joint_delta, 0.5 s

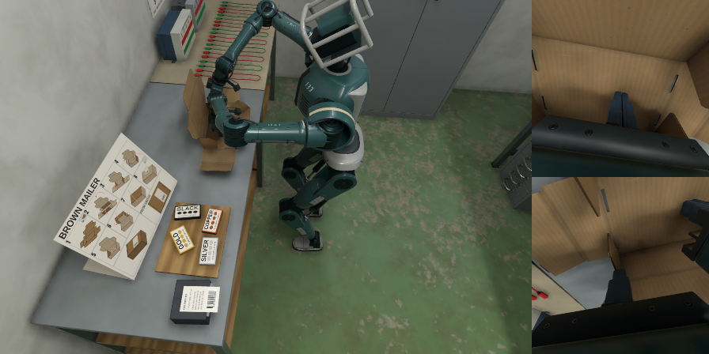R joints 109 29 -120 97 -96 58 -114, 545 -123 949, 37 3 -93, -8 100 0, 0. L joints 93 12 -110 81 -84 70 -112, 486 10 875, 2 -3 -100, 0 100 -3, 0. Torso joints 388. Base. Camera 186 1009 1965, 5 -58 -81, -100 -10 0

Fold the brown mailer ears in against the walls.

R489496497490502495494501 L487496493492497492497505 T499 B500500500
